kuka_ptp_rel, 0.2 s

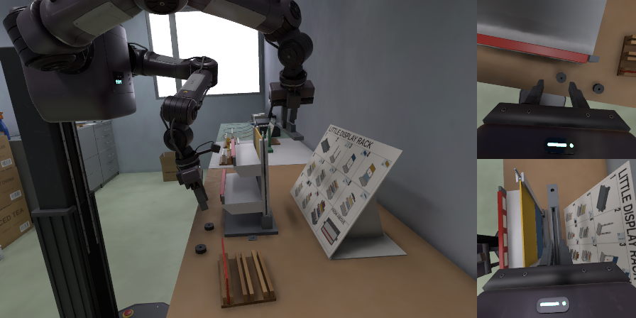R joints 106 25 -111 70 -56 36 -125, 614 -61 307, 2 47 -88, 100 0 2, 12. L joints 80 -9 -113 92 -74 -25 17, 356 -87 87, 25 3 -97, 9 -100 -1, 50. Torso joints 866. Base. Camera 453 -821 416, 2 96 -26, 100 -3 -5

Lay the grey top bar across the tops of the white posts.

R: PTP_REL {A1 2.42, A2 -0.04, A3 3.33, A4 5.07, A5 -1.92, A6 -1.74, A7 4.97}
R: GRIP(0.0)
L: PTP_REL {A1 -1.89, A2 -2.24, A3 -1.38, A4 -5.23, A5 2.25, A6 0.03, A7 -2.80}
